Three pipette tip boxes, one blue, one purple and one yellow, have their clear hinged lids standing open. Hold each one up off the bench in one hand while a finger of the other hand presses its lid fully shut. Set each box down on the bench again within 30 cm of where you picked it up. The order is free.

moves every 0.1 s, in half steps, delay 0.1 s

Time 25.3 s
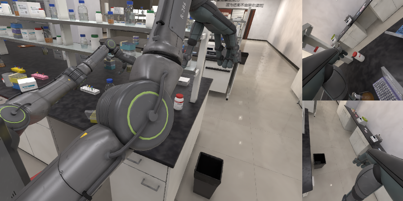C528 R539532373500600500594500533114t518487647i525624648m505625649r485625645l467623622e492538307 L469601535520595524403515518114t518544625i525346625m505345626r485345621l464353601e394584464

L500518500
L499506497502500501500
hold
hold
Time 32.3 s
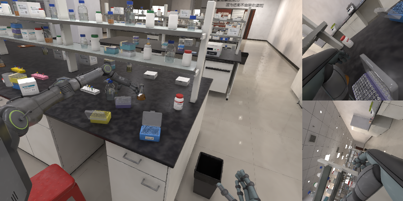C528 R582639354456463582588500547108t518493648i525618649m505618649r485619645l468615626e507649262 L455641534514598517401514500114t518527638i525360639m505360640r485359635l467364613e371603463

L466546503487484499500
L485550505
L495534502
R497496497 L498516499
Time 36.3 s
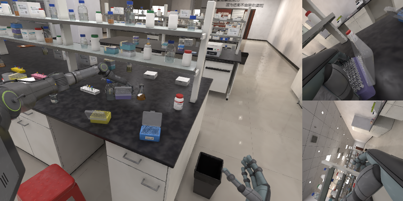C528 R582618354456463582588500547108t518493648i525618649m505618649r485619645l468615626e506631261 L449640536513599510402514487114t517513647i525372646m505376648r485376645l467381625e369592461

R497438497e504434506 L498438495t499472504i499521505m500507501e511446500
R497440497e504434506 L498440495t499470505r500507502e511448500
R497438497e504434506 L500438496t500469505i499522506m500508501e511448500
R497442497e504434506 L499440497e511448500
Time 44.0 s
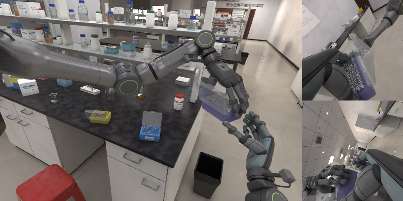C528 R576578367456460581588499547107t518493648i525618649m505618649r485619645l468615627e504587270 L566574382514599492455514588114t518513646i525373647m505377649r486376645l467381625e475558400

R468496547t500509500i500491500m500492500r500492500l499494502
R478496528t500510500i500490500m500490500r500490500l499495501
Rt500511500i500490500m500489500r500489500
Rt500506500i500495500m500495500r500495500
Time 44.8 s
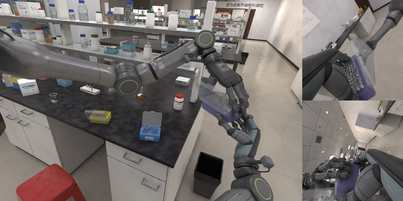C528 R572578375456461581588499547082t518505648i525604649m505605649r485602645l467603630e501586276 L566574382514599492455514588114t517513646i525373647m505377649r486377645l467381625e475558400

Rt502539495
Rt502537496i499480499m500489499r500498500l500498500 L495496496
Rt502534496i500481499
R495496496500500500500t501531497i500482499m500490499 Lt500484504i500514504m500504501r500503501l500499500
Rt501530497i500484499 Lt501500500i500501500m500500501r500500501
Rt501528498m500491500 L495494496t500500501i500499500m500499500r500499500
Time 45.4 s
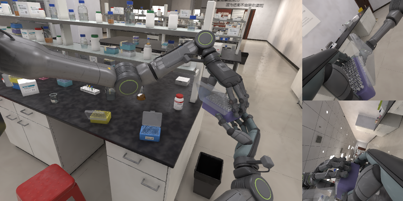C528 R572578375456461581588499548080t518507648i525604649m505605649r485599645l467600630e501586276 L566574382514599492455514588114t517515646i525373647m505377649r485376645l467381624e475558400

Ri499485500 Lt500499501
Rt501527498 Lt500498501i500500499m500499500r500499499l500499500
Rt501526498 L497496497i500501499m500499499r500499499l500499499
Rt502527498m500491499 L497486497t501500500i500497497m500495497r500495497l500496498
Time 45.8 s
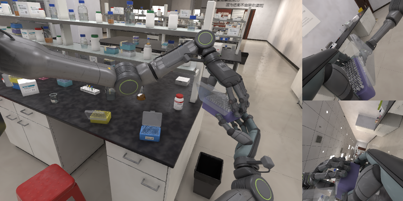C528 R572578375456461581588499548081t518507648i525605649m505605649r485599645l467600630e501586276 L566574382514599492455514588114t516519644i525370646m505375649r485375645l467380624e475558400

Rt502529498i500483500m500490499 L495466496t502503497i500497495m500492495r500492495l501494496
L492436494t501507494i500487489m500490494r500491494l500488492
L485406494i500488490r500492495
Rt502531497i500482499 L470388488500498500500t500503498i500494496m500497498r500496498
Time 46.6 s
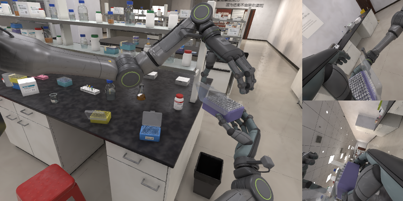C528 R572578375456461581588499547080t518507648i525605649m505606649r485599645l467600630e501586276 L558550379515599491452515586114t518524641i525362640m505364642r485363638l468373620e476551403

L403468462482458508500
Rt502531497 L399486461479456509500t500497502i500503502m500503502r500504502l498504503
L398496460479454509500t500493504i500506503m500507504r500507504
Rt502529497i499482499m500490499 L399506461479454509500t500490506i500509505m500510506r500510506
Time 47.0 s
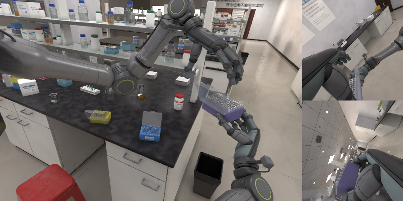C528 R572578375456461581588499547080t518507648i525605649m505606649r485599645l467600630e501586276 L543545373514598485434521572114t518523641i525366642m505366643r485366639l467375621e470560407

L401516462479454509500t500494504i500505503m500505503r500504503
L409526465478454511500t500497502i500503503m500504503r500504502
L416538468478454511500t500497501i500504502m500502501r500502501
L431548474479456509500t500492502i500503501
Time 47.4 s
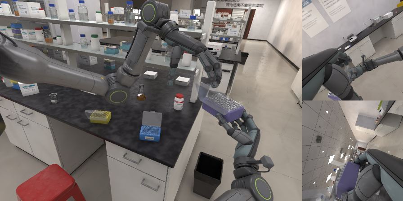C528 R572578375456461581588499547080t518507648i525605649m505606649r485599645l467600630e501586276 L528547367515596478417524550114t518515646i525372647m505373648r485373644l467377622e462573409

Rt503528498i499483499 L449556481482460508500t500498501i500502501
L470562490484466507500t500496501i500502501m500502500
L488566497489474506500t500490502i500506502m500504501
Rt502529497 L508548506492482503500t500501500i501502501m500501501r500501500
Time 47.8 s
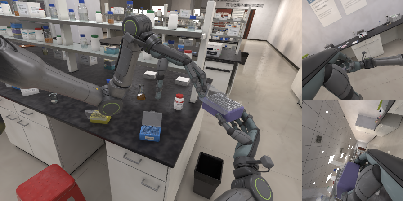C528 R572578375456461581588499547080t519507648i525605649m505605649r485599645l467600630e501586276 L521556365517595472407525528114t518510648i524376648m505376649r485374644l467377622e455585406

Ri500482499 L527508513t500505499i501498500m500499500
L545470523
L558448528t500503499
L566448534r500499500
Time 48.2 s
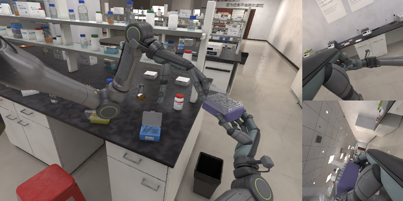C528 R572578375456461581588499547080t519507648i525605649m505605649r485599645l467600630e501586276 L526558367518594471406525522114t518512647i525377649m505376649r485375644l467377622e453589404

L572458536
L577472538
L578486541
L578504541
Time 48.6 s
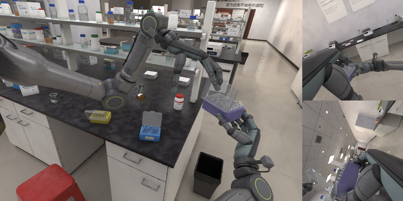C528 R572578375456461581588499547080t519507648i525605649m505605649r485599645l467600630e501586276 L537552373517594471406524522114t518513647i525377649m505375649r485374644l467377622e459579408

Rt501528498i500483500 L575522539
L567538536
L557550530
Rt501530497i499482499 L543554522
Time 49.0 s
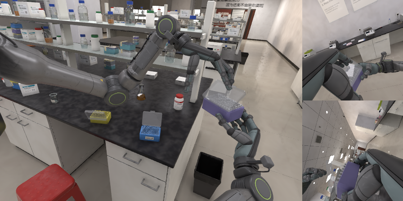C528 R572578375456461581588499547080t518507648i525605649m505606649r485599645l467600630e501586276 L549555380517594471406524522114t518513647i525377649m505375649r485374644l467377622e461575408

Rt502532497i499481499m500489499 L529554514
L518548509
L509542504
L504532502
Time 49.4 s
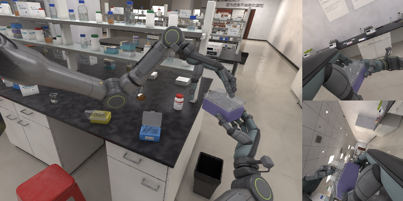C528 R572578375456461581588499547080t518507648i525605649m505606649r485599645l467600630e501586276 L555564383518594471406525522114t518513647i525377649m505375649r485374644l467377622e460577407

hold
hold
hold
hold
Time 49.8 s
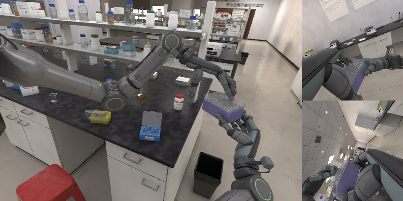C528 R572579375456461581588499547080t518507648i524605649m504606649r485599645l467600630e501586276 L555567383519594471406526522114t518513647i525377649m505374648r485374644l467377622e459580406

L497506497
L497508497m499502501
hold
hold
hold
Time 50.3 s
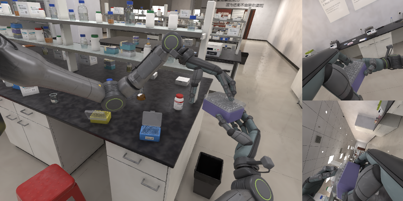C528 R572579375456461581588500547080t517507648i524605649m504606649r485599645l467600630e501586275 L555567383520594471406527522114t518513647i525377649m505374648r485374644l467377622e458580406

L498498499497494507500m499503502
L499490502495486511500
L501484507491476516500
L506482511488468519500
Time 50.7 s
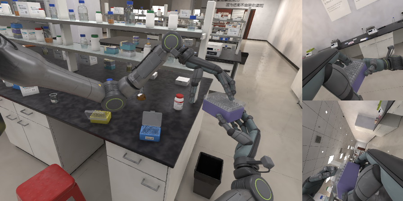C528 R572578375456461581588499547080t517507648i524605649m504606649r485599645l467600630e501586276 L555566383519593470405525518114t518513647i525377649m505375650r485374644l467377622e459580406

L508482516485462520500
L511482522485458520500m498503500
L512482524485456520500
L513484527485454520500
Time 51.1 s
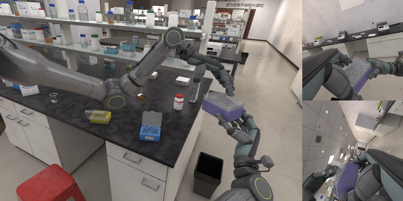C528 R572578375456461581588499547080t518507648i524605649m504605649r485599645l467600630e501586276 L557564386516593466401516497114t518513647i525377649m504377650r485374644l467377622e461577406

L515488526485454520500m499500500
L517494527483454519500t500499500i500502500m500500499r500502500l500501501
L519502523483456519500t500496501i500504500m501499499r500505500l500504502
L519512517486458518500t500495501i500503500l500503502
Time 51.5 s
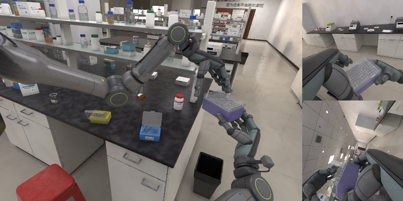C528 R572578375456461581588499547080t518507648i525605649m504606649r485599645l467600630e501586276 L559562391515591461404504471114t518512647i525381650m504377649r485376644l467378623e464574406

L521536502490470513500t500490502m501502500r500504500l500502501
L522556488495482507500t500497500i500493498l500497498
L520564478t500496500i500496498m500505500r500504500l500499499
L514556477500496500500t500495499i500500498m500507500r500507500l500502501
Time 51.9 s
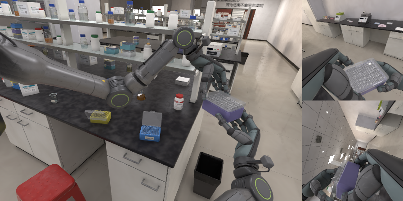C528 R572578375456461581588499547080t518507648i525605649m504606649r485599645l467600630e501586276 L563568392515590459410495456105t518505648i525384651m505379649r485380644l467379623e466573402

L507536483t500491500i500505498m500510500r500510500l500504503
Lt500490500m500511500r500511500
L498504495t500498500i500505499m500511500r500506500l500504502
Li500505500m500505500r500506500l500505502
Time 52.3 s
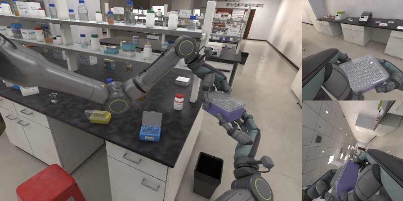C528 R572578375456461581588499547080t518507648i525605649m504606649r485599645l467600630e501586276 L565574389516590459411495455089t518497648i525389649m505391649r485392644l467384626e465578398

Li500506500m500505500r500505500l500506502
Li500506500m500499500l500505502
Lt500492501i500503500m500501500r500501500l500505501
Lt501476500i500509501m500505500r500502500l499503500
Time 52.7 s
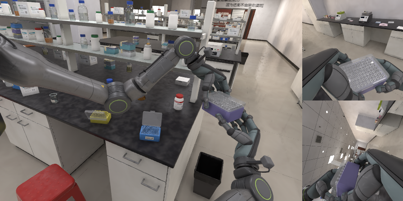C528 R572578375456461581588499547080t518507648i525605649m504605649r485599645l467600630e501586276 L565574389516590459411495455086t518499648i525395649m505394649r485396644l468394630e465578398

Lt502462497i500516500m500510499r500504500
Lt502461495i500521499m500512499r500506500
Rt500516500i500490500m500495500 Lt502462495i500523498m500514498r500507500l499497498
R493494495t499500500i500499500m500499500 Ll499498498
Rt500499500i500501500m500501500r500501500l500501500 Lt501464496
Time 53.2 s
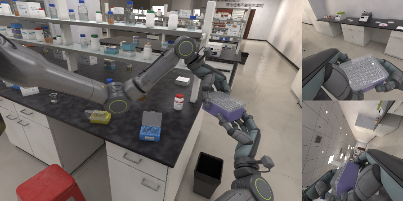C528 R572578375456461581588499547081t518507648i524605649m504606649r485599645l467600630e501586276 L564574389516590459411495455080t519493648i525395649m504394649r485395644l468401632e465578398

Lt501466496i499521499m501512499
Rt500499500i500501500m500501500r500502500l500502500 Lt501468497i499519499
Rm500501500r500502500l500502500 Lt500469497m500511499
R499496487t500495500i500504500m500505500r500506500l501503500 Lt500470497i500518499m500511499r501506500
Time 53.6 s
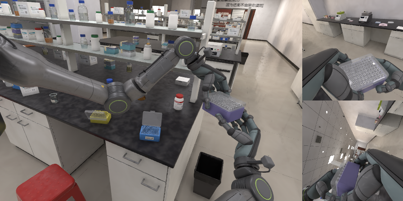C528 R572578375456461581588499547085t518505648i524607649m504608649r485600645l467602630e501586276 L565574389516590459411495455080t519493648i525395649m505395649r485395645l467399630e465578398

R507496473t500492500i501509500m501509500r500512500l500509498 Lt500471498
R521496450t500490500i501511500m501510500r500516500l500514496
R532496429t500492500r500513500l500512496
R538494414i500502500l500507497 L491498507
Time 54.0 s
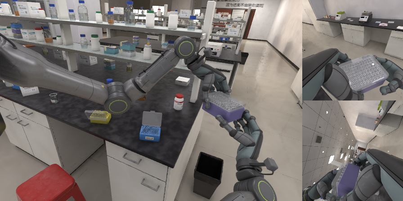C528 R573578372456461581588499547102t518497648i525617649m505616649r485612645l467612628e502586274 L565575389516590459411495455081t519493648i525395649m504394649r485395645l467398630e465578398

R540494408497500501500 L480500527
R536492418496500500500 L463506554
R528492432 L444514579t500470497
R517492453 L427520598500498500500
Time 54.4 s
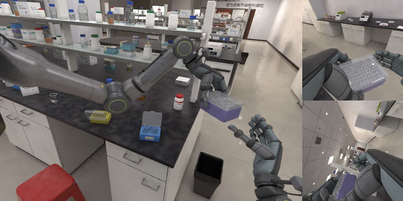C528 R581578359456461581588500547109t518492648i525619649m505619649r485619645l467619625e506586266 L563575392516590459411495455081t518493648i525395649m504395649r485395645l467398630e463579401

R507494473 L416528608500492500500
L412532613500484500500
L408536613499474502500
L406538613499468502500t499471498
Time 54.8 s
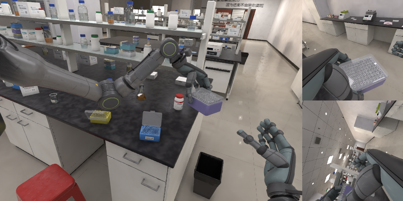C528 R584577354456462582588500547108t518492648i525619649m505619649r485619645l467619625e507586262 L551579409517590460412495452080t518493648i525395649m504395649r485395645l467398630e451583414

L407540611499466502500
L407540611499466502500
L407540611499466502500
L405540610499466502500
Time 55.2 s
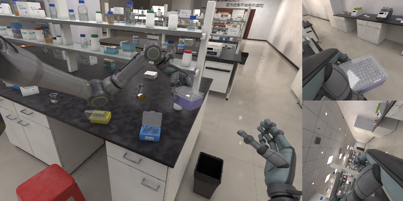C528 R584577354456462582588500547108t518492648i525619649m505619649r485619645l467619625e508585262 L537586427524590463422495437081t518493648i525395649m504395649r485395645l467398630e434587426

L405542610499466502500
L406542608501466503500
L406544606502466501500
L406544606502468501500
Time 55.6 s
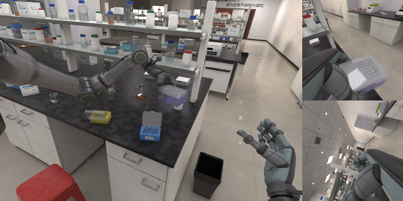C528 R583577354456462582588500547108t518492648i525619649m505619649r485619645l467619625e508585262 L522593445529590467436494424081t518493648i525395649m504395649r485395645l467398630e415588436

R496496494 L408546607500468500500
L408544609499468502500
L408546607499466502500
L406546606501466503500
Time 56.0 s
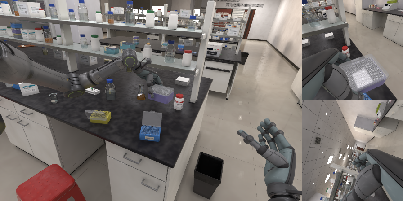C528 R583577354456462582588500547108t518492648i525619649m505619649r485619645l467619625e508585262 L508601463534590473450493414081t518493648i525395649m504395649r485395645l467398630e398586443

L406548606502466501500
L406548606502466501500
L406550606502466501500
L409550605502466501500
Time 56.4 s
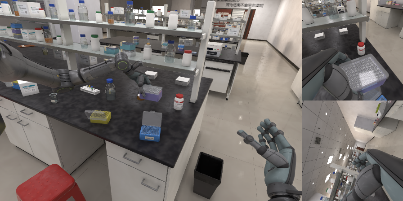C528 R583577353456462582588500547108t518492648i525619649m505619649r485619645l467619625e508585262 L494609480538590480467493406081t518493648i525395649m504395649r485395645l467398630e383583448

L410554603502466501500
L410556603502466501500
L411558602502466501500
L411560600500466500500
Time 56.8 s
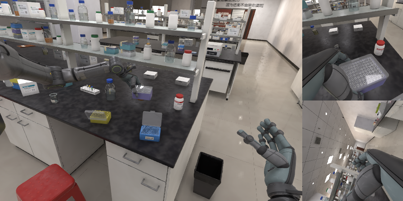C528 R583577353456462582588500547108t518492648i525619649m505619649r485619645l467619625e508585262 L480618498540591487485493401081t518493648i525395649m504395649r485395645l467398630e372580449

L412564598500464500500
L414570599501468503500
L417576596501474503500
L422586589502482501500t501471498
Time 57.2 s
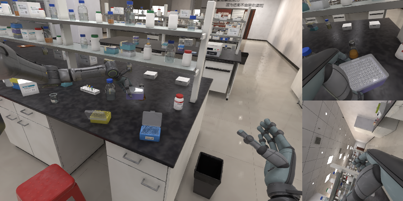C528 R583577353456462582588500547108t518492648i525619649m505619649r485619645l467619625e508585262 L466628514542591494503492400081t518493648i525395649m504395649r485395645l467398630e367579449

L427594582
L436600571
L449598555
L465590538
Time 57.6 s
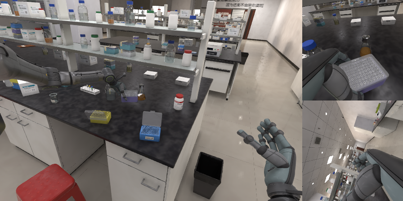C528 R583577354456462582588500547108t518492648i525619649m505619649r485619645l467619625e508585262 L454643528542591497510492401081t518493648i525395649m504395649r485395645l467398630e368581448

L480576522
L490562509
L495546502
L499532497
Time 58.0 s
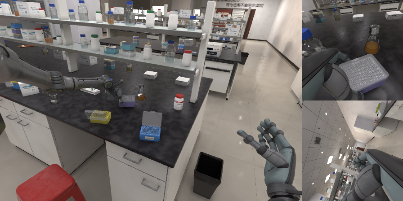C528 R583577354456462582588500547108t518492648i525619649m505619649r485619645l467619625e508585262 L450656534542591497511492401081t518493648i525395649m504395649r485395645l467398630e374586445

L497518497
hold
hold
hold
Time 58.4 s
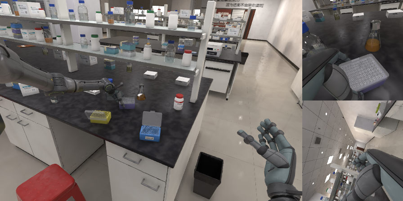C528 R583577353456462582588500547108t518492648i525619649m505619649r485619645l467619625e508585262 L450660534542591498511493401081t518493648i525395649m505395649r486395645l467398630e376587444

hold
L500502496
Lt500478499i499513500m500508499r500504500
L500500496t500493500i500504500m500503500r500501500
L499498497t500501500i500499500m500499500r500499500
Ll500499500
Li500499500m500499500r500499500l500498500
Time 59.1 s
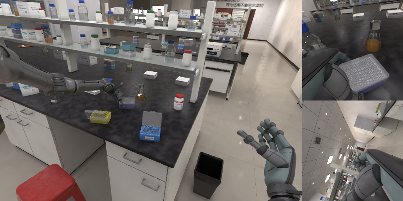C528 R583577353456462582588500547108t518492648i525619649m505619649r485619645l467619625e508585262 L449661534542591499511494401084t518496648i525394649m505394649r486394644l467398630e376587444

Lt500499500i500499500m500499500r500499500l500498500
Lt500502500i500497500m500497500r500497500
Lt500506500i500494500m500494500r500493500l500493499
Lt499510500i500491500m500491500r500491500l500488496
Lt499512500i500490500m500489500r500491500l500487495
L500496496t500509500i500493501m500489500r499487500l500491496
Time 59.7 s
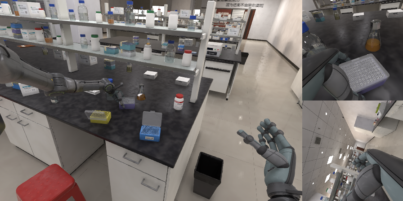C528 R583577354456462582588500547108t518492648i525619649m505619649r485619645l467619625e508585262 L449661534542591498511493401098t518503648i525387649m505387649r486388645l467389628e376587444

L502496494t500506499m500492500r499490499l499490495
Lt501502500i500496500m500496500r499489499
Lr499492499
hold
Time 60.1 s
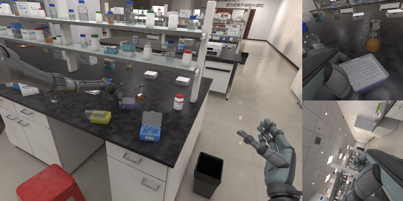C528 R583577353456462582588500547108t518492648i525619649m505619649r485619645l467619625e508585262 L450661534542591498511493401114t518512647i525379649m505376649r485375644l467379624e376587444

Lr500502500
Lr501505501
hold
L493484497r500503501
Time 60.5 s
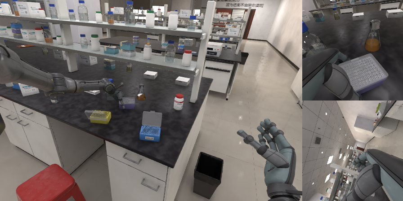C528 R583577353456462582588500547108t518492648i525619649m505619649r485619645l467619625e508585262 L450661534542591498511493401114t518513647i525378649m505376649r485373644l467379623e376587444

L484464498
L470436494
L454412490
L441394480502504501500t500503498i500495497m500496498r500496498l500497498
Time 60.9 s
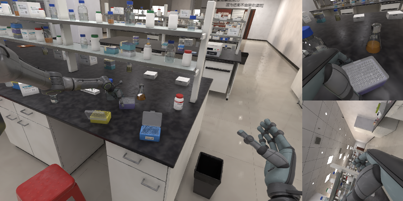C528 R584577354456462582588500547108t518492648i525619649m505619649r485619645l467619625e508585262 L448655534542591498511493401114t518513647i525378649m505376649r485375645l467379623e372586445

L434386466502508501500t500507496i500488494m500493496r500493496l500495497
L436396456504518502500t499511494i500488494m500490494r500491495l499490493
L445416454507532503500t499511493i500487493m500489493r500492494l500490494
L456438454509542504500t496509494i500488492m500491494r500491494l499488491
